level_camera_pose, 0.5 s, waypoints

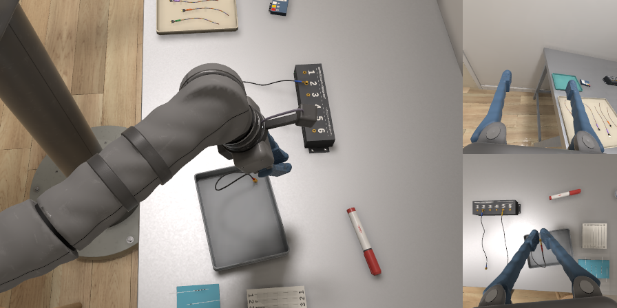R 81 705 319, 41 91 9, 22 0 -98, 3. L -88 700 1194, 93 36 -9, -7 -8 -99, 124. Camera 896, 0 90 43, 100 0 0
R520676330541591509522500402003 L478675548593536491493492401124

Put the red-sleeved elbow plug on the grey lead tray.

R522703314541591509521500402000 L478675549593536491493492401124
